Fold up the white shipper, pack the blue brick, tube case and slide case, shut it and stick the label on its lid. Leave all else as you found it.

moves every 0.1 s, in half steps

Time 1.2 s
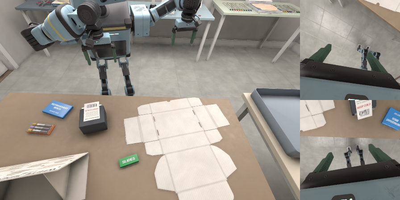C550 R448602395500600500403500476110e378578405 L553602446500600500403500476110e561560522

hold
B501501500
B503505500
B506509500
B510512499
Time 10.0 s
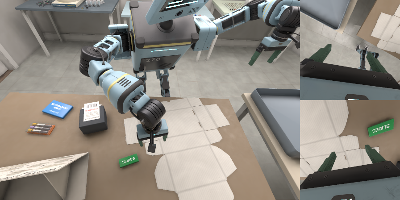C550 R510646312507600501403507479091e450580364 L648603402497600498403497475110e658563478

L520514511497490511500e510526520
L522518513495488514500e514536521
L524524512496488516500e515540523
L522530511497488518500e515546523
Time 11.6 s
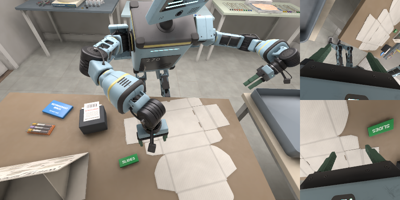C550 R510646312507600501403507479091e450580364 L643636389441580490428442462110e666612468

L432546417505508509500e485538409
L427542416505508503500e480528406
L423538415506508498500e474520404
L423534417505508495500e469506403
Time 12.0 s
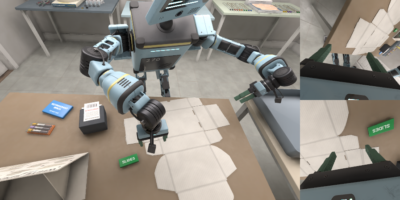C550 R510646312507600502403507479091e450581364 L627645371437578498428441464110e662618447

L423528422505510488500e463494404
L424522427504510484500e460484407
L427516431501510481500e457476412
L435512437500508477500e455470419
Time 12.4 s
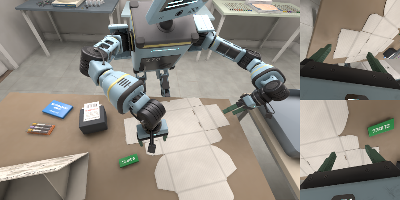C550 R510646312507600502403507479091e450581364 L610650355446584505420450468110e653616427

L440506442499508473500e453462426
L448502446497508474500e453458434
L456498452495508474500e453458440
L465494456495506472500e456454452
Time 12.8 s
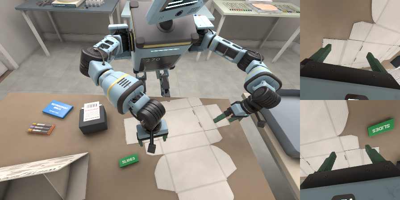C550 R510646312507600502403507479091e450581364 L599651343463593507410466474110e643607412

L472490460493504473500e457456458
L478488465493504475500e459462465
L483486467492502479500e462460469
L488488472493502481500e469466477
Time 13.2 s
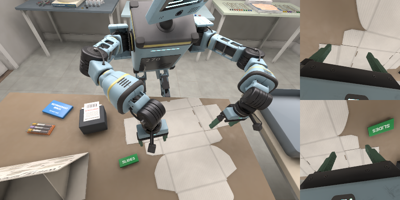C550 R510646313507600502403507479091e450580364 L594649335481598503404482477110e634598404

L492488477493502483500e475474484
L493488481494502485500e477480485
L496490485495500489500e483482490
L498494492498500494500
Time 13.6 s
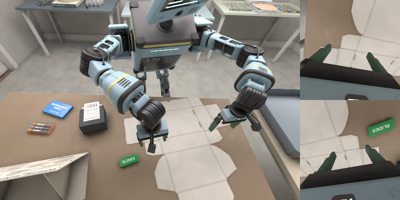C550 R510646312507600502403507479091e450581364 L592646330492600499403492479110e629593401

L499496496499500498500
hold
hold
hold
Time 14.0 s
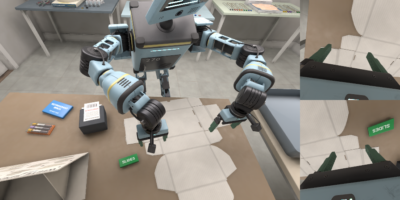C550 R510646312507600502403507479091e450581364 L592646330493600499402493479110e628592400

R500526506 L499526504500500500489
R501552512e495516497 L496554507500500500480
R501572512e498526494 L496572507
R503576512e500530494 L496578507
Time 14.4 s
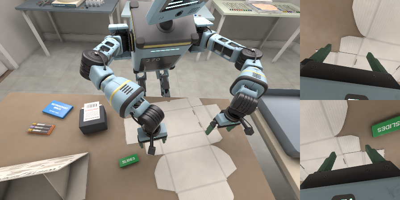C550 R511658315507600502403507479091e449584363 L591657331493600499402493479110e629597401

R500568508e500530494 L497568505
R501548504e505520495 L499550502
R500526500e505514496 L498524501
L498510501
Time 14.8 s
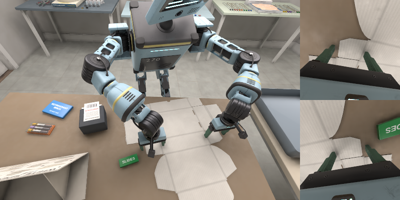C550 R511665315506600501402507479091e450588362 L591665332494600498402494479090e629602401

hold
hold
hold
hold
R509506502 L491508498
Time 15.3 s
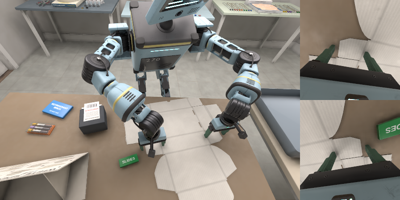C550 R511665315506600501402506479091e450588362 L591665332495600498402494479091e629602400

R516506504 L482506497
R522506504 L478506496
R522502504 L476502496
R520482505 L478482496
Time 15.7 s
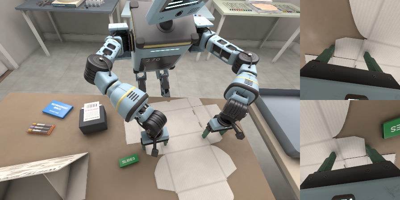C550 R513666316505600501402505479092e453589362 L588665331495600499402495479091e627602399

R520458505501500496494 L480458495499500504495e496476499
R533432508501500489500 L467432494497502511500e495468497
R549426513503498481473 L450426493495502518474e496472499
R569442516507498471500 L430442488495502526500
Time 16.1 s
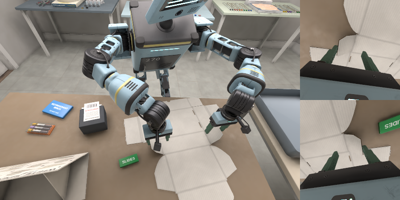C550 R516652316509600501402509480075e452583363 L585652330491600497403491478075e626596399

R584470519509498466470 L415472484495502535470
R578510518511498466500 L421510484495502536500
R566540515509500464474 L432542487495500536474
R544566511509500464500e479556493 L454570492495500536500
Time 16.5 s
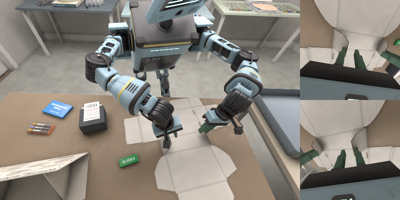C550 R533651320534594507408535480026e453587362 L568651327466594493408465480026e624599398

R531574506507500465495 L469576494493500535495
R518560503505500474500 L482560497493500527500e516550514
R509548504502500485500 L491548498495500514500
R502530499 L498530499500500506500
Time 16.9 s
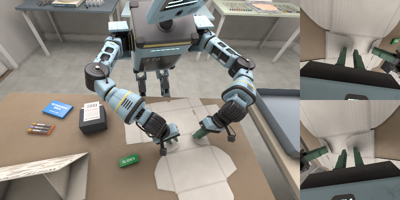C550 R537662321549587510415550481022e450598361 L565661326452587489415450482022e627610400

R502512499500500500507 L500512500500500500507
R500490500500500508500 L500492500504500493500
R496464499500500515522 L509470502506500484516
R482444495498500521500 L519446503504498478500
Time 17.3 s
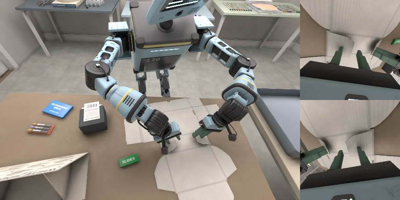C550 R536659321544589510413545481043e451595361 L565659326456589491413455481043e626608399

R471438493494500524517 L529438509505500474518
R461456492493500527500e510448508 L540454510505500474500
R455476494495500526510e506456507 L544474511506500476510
R456496506495500528500 L539496522507500471500e500468500
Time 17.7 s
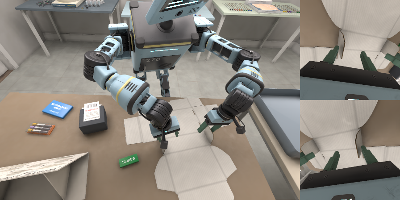C550 R527649319524597505405525480068e452585363 L574649329476597494405475480068e625599399

R457510524494500531508 L529510540508500469508e505474505
R454516550495500526500 L522516565505500474500e525484516
R449516570497500519506 L519516586503500482506e548488532
R450510582 L514510596502500491500e554490539
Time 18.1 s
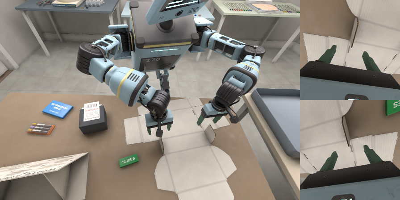C550 R517652331507600502402508479082e448578365 L579652344493600497403492479082e631594402

R452510590499500502506 L509510601503500497506e558496546
R452510590500500500500 L505510602e557502549
R452510590 L505512602501500502503e553504550
R456512591e437514519 L503514601e546502548
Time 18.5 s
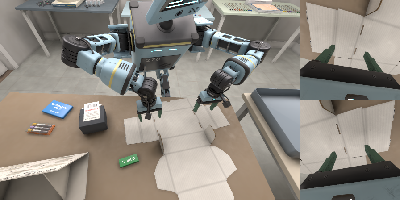C550 R507654348507600501402507479088e434574370 L580654363493600498403493479091e643594413

R461518592e442524516 L500518599
R466530582e460516513 L496528590
R473540569500500500503e477512508 L494540576
R485546544 L496548547
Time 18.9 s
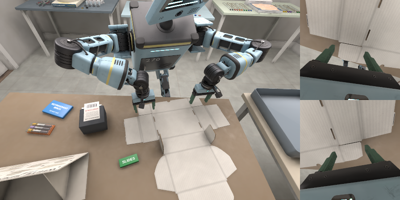C550 R500660366507600501402507479088e424577373 L580660382493600498403493479091e650596421

R496544516 L496544516
R501530502 L499530502
hold
R500506500502498499500
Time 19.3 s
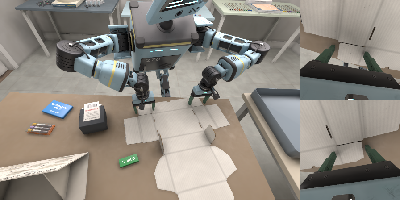C550 R500665368507600501402507479090e425580372 L580665384494600498403494479090e650599421

hold
hold
hold
R506506500 L493508498
R513506501 L484508496
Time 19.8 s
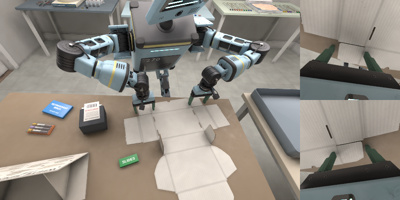C550 R500666368506600501403506479091e425580371 L579665384495600498402494479092e650599420

R519504503 L478506496
R521500502 L476502494
R519480503 L480482495
R519456503501500496494 L480458495500500506494
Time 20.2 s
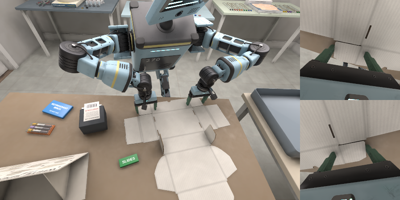C550 R502664369505600502402505479093e428580370 L577664384495600499402495479093e648598417

R533434506501500489500 L467434492497502511500
R553426510503500481477e498472509 L447426488495502520477e492470494
R568442515506498469500e499488504 L431442484493500529500e494482491
R581470517508498462469e499510496 L416470481492502539469
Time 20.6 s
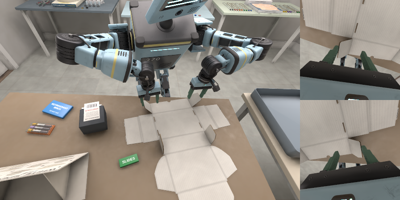C550 R509648370513599502403513479068e428573373 L570648383488599496403488479069e646591416

R577508516510498462500e499534488 L421508482493502541500
R568538513510500462473e500546485 L431540484494502539473
R546564510510500462500 L453568488494500537500
R533572506509500464496 L468574490491500536496
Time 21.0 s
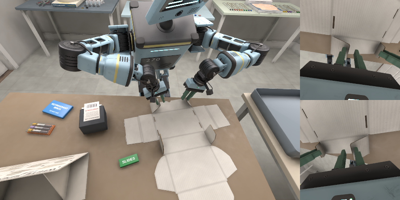C550 R523653373537593508409538481025e428581370 L556653379463593492409462480026e646600415

R518560503505500474500 L481560497493500527500
R509548502502500485500 L490548501496500516500
R504530501500500492500 L496530499
R502508499499500498507 L499512498501500502507
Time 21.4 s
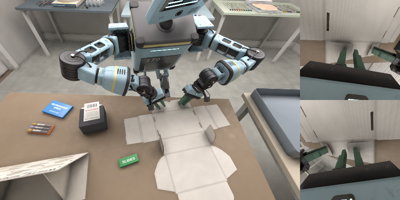C550 R525662374549587510415550482022e425590369 L554662379452587489415450482022e649608419

R500488500500500506500 L501490498503500495500
R493464498498500517518e516458500 L506464498505500486522e489462482
R482444495496500522500e512444505 L515444502504500478500e486444481
R471440493494500524517e509442510 L527440507505500474538e488442485
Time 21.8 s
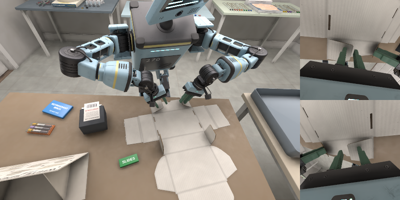C550 R525657373542590509412543481044e427583370 L555657379458590491412457481022e647602416

R461454492495500526500e503452512 L540454510505500474500e495452495
R457474487495500526508e503464510 L545474506506500476530e498464501
R461498471493500529500e519474501 L547498489507500471500
R468514451494500533504 L549514468508500469505
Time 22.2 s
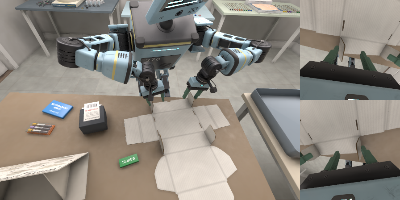C550 R516649371524597505405525480066e428575371 L563649380476597494405475479066e646594415

R468518428496500524500 L560516446506500476500
R462514413497500513500 L572514437503500487500
R441512421e465516509 L586512452
R420512435e445520519 L600514473
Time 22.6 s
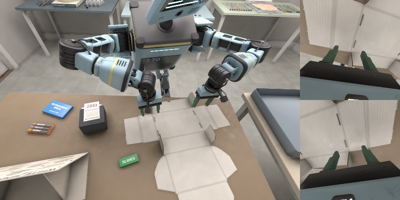C550 R508652355509600502403510479070e428577371 L577652369490600498403490479070e646594416

R412514443e437520526 L603514484
R412516445e445518525 L602516487
R422532451 L592532487
R436546457 L575546488e518514528
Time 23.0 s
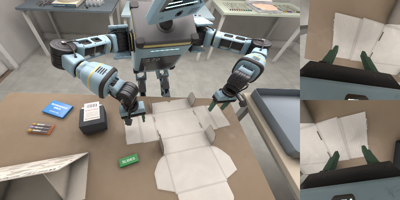C550 R487656341510600502403510479070e416582376 L602656365490599498403490479070e654597426

R462554475 L543554492
R489548491 L514548496
R500530500 L500530500
hold
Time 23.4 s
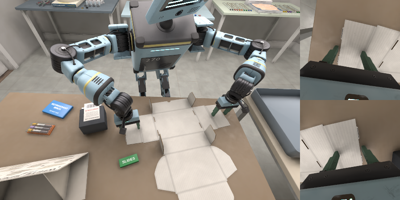C550 R483665338509600502403509479070e415586376 L607665364491600498403490479070e655600428

R501506502
L500508500
R502506501 L498508501
R507506502 L494508500
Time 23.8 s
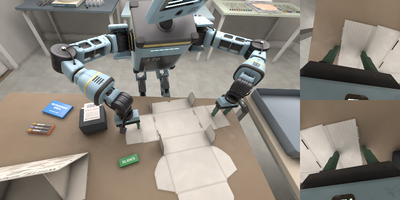C550 R483665338508600501403509479070e415586376 L607665364492600498403491479070e655600428

R511506503 L489508497
R518506505 L482508497
R522502504 L476504496
R520484505 L478486496
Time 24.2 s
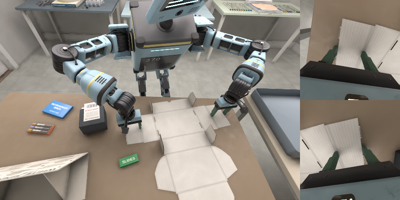C550 R484665339507600502402507479071e417586375 L606665364493600498403493478072e654600426

R519462503 L478464496
R529444507 L469444494
R538440510e511470501 L459440495
R544450511 L452452492e486478481
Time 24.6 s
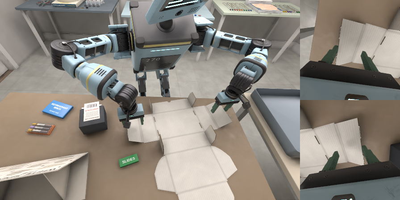C550 R487655339507600501402507480072e418581375 L603655363493600498403493478073e653597425

R540464510502498493500 L457466493e487482483
R505484503503498487500 L492484500497502513500e508494512
R465502493503500482500 L531502508497502519500e532512547
R452516492505500482500 L547516512495500520500
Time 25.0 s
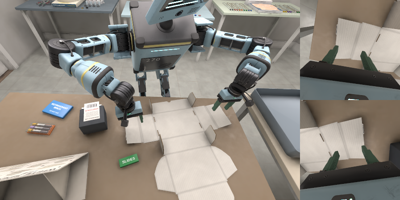C550 R486651339514599503403515479070e415580377 L604651363485599497403485480070e654595427

R461530492503500482500 L540530510496498516500
R480548495503500487500 L520548505497500513500
R496556499501500489500 L504556499499500511500
R515538502502500493500 L484538496498500507500
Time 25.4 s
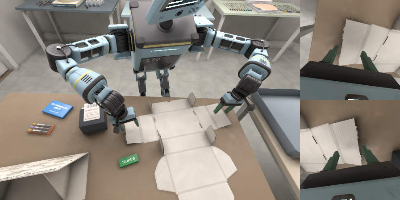C550 R482661338524597505405524479070e409588380 L607661364476597495405476479070e658601433

R528510505500500494500 L471512493497500505500
R531480506500500494500 L469480494498500507500
R531458508503500489500e501488502 L469458494497500513500
R544442511505500480500e499484504 L456442491495502520500e496484495
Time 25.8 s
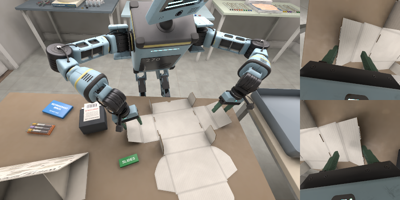C550 R488656339529596506407530480071e410587379 L602656363471595493407470480071e658601432

R553434512505498474500e499488504 L445436488494502524500e496486495
R557428511504500476500 L442428487494500524500e496486493
R562430514505500480497 L437430488497500519497e488482480
R571434516504500484500 L432434485498500515500
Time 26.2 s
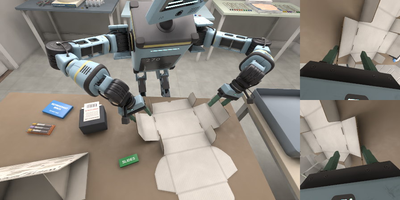C550 R500641342543590509412544481068e411584379 L589640360457590491412456481068e656597430

R575446515503500489496 L427446483497500511495
R581458517502500491500 L418458481498500509500
R584472519500500494500 L414472482498500507497
R584488519501500496500e557484472 L414488482500500506500e463490450
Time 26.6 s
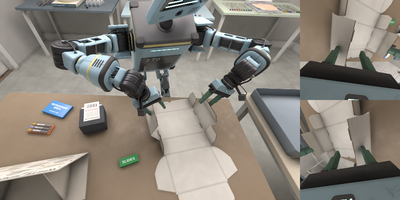C550 R515632345547587510415549482064e420580374 L574632357453587490415451482062e650594421

R579502516501500496496e555486475 L422502482e464492452
R566510513 L436508486e467494463
R546508510500500500500 L454506490
R502488499498500509500 L493490498500500494500
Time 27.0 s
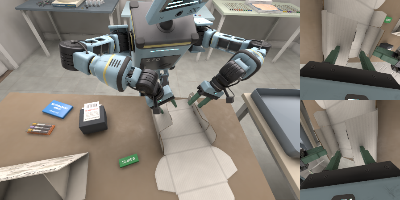C550 R530633348548587510415549482060e430578370 L560633354452587490415451482062e643592412

R462464492496498516507 L535470505502500485504
R441442487492494525500 L557448511504502476500
R436432486488484532508e503446520 L562436514504510468505
R458446491481464528500e518456512 L544446511497530468500
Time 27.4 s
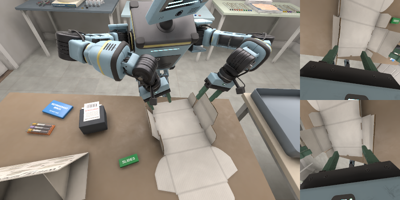C550 R518620346530595507409530471072e430570373 L572621356469595493406468486071e642584414

R485470498479442520507e527474501 L523464508490550472505
R507494502481432514500 L508486512490560478500
R522502504484430509508 L500496523489564484507
R531510506486430508500 L495506535491566488500
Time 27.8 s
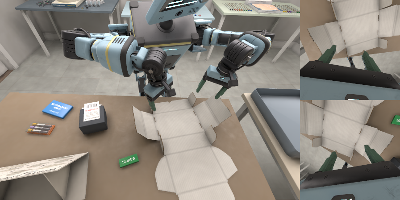C550 R520619346518598505434516427087e436567372 L573619360481598496407483532083e639581412

R533514506487430506508e541506485 L495510543491564490506e504502505
R535518507487430506500e540506487 L494512545491564490500e506500507
R535522507486432504508e538512488 L493514543491564490506e510502506
R535544507488432501500e535524484 L494524547491564490500e509510504
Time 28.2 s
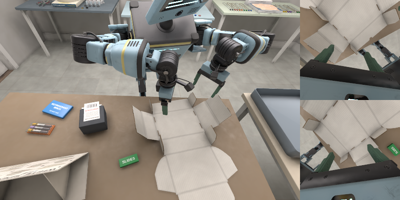C550 R528624348512599503479506402103e445569368 L571622370487599497432494573095e641581413

R535568507490436501505e530536481 L493538550491564490506e512518507
R531590506493448498500e524548481 L493558552489558491500e516524506
R524602506495462495500e518554481 L496574553489552489503e517530508
R518608503496474495500e512556484 L497574549489542491500e516530506
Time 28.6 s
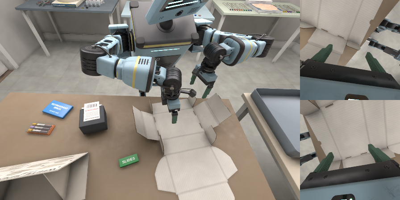C550 R534644349513599503515501401108e451579364 L570635381494600493468505595104e644586415

R513608503497482497500e513554486 L497562540490532494500
R507596502e511548489 L498536523495516497500
R502582501500498500500e508542492 Le501506498
R500562500e503534495 L500502500500500500500
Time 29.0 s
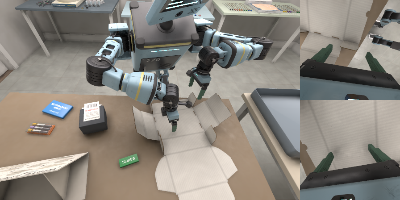C550 R535664350513599503521500402108e453590362 L570642385495599490478509597104e645590416

R500542500e501522498
R500518500 L500498500
hold
hold
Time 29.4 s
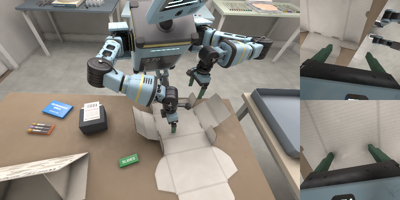C550 R535665349513599503521500402108e454592361 L570642386495599490478509597104e646590416

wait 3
L499500496
hold
hold
L501502498
hold
hold
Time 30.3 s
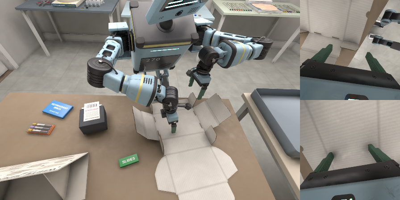C550 R535665349513599503521500402108e454592361 L570642385495599490478509597104e645590416

R500520500 L501520498
R500522500 L503542495
L502558493
L504566493
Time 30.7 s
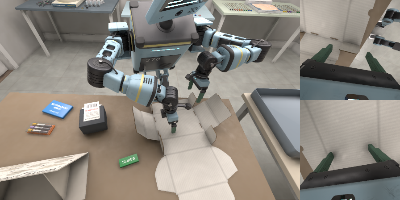C550 R535665349513599503521500402108e454592361 L570649385495599490478509597104e646594415

L502562493500502500500
L504548493
L505522486
L505496480
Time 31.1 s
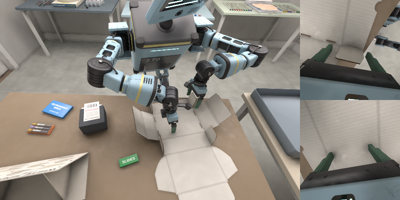C550 R535665349513599503521500402108e454592361 L571659383495599490479509597104e646600415

L503482481
L504478484
L505476486
L503472482498500499500
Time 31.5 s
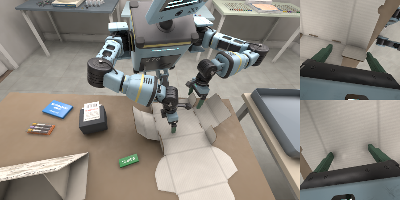C550 R535665349513599503521500402108e454592361 L572654380495599490479509597104e645598415

L504472476e497480497
L507472471498498499494e495478497
L508472467
R499524502 L508474462496500501490
